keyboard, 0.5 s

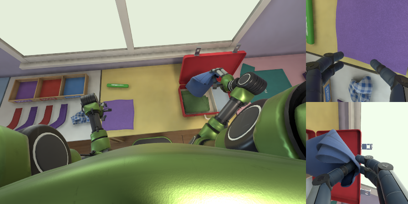R 339 614 413, -29 44 85, -14 -90 41, 0, tips 0 -11 142, 12 5 146, -12 3 146. L -353 898 275, -3 94 34, 9 34 -94, 54, tips 0 36 145, 12 -35 146, -12 -35 147. Base. Head -6 69. Camera 1001, 0 93 36, 100 0 0

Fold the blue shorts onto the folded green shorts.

R> d2 f20 s1 k2 q6
